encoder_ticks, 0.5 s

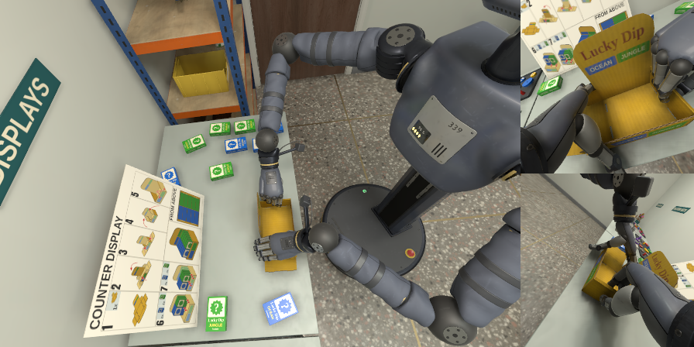R joints 72 55 -100 106 98 -26 -33, 481 -124 33, 6 16 -98, 34 92 17, 0, tips 16 40 123, 16 56 125, 7 45 63, -10 43 56, -22 42 51. L joints 41 23 -61 100 29 -67 55, 523 -8 13, -9 -25 -96, -97 23 3, 96, tips 16 37 106, 21 -131 107, 4 -130 108, -13 -131 105, -30 -124 85. Torso joints 688. Base. Camera 590 194 829, -11 -49 -87, -91 39 -11
2869,2669,911,3248,3162,1756,1670,0,16,40,123,16,56,125,7,45,63,-10,43,56,-22,42,51,2512,2315,1356,3188,2377,1289,2672,96,16,37,106,21,-131,107,4,-130,108,-13,-131,105,-30,-124,85,688,0,0,2048

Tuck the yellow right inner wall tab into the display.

2848,2660,913,3230,3169,1765,1649,0,17,39,123,16,54,123,7,44,65,-10,42,58,-21,41,52,2513,2313,1356,3184,2378,1289,2670,96,15,36,106,22,-128,107,4,-130,108,-12,-131,104,-31,-125,83,687,0,0,2048
